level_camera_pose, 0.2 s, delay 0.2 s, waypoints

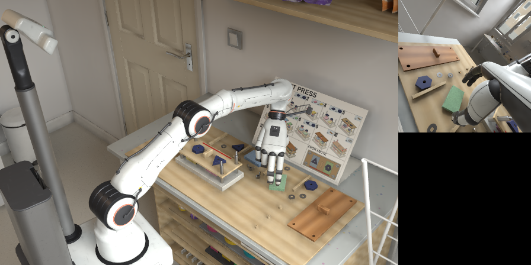R 229 1113 1372, -1 100 0, -28 0 -96, 96, tips 21 8 176, 34 125 178, 9 125 178, -14 57 94, -30 55 85. Base. Camera 1185, -3 56 83, 100 5 0
R557778593499600500472500404096t500500500i500500500m500500500r500500500l500500500 B500500500

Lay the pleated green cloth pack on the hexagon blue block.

R559781593500600500474500403096
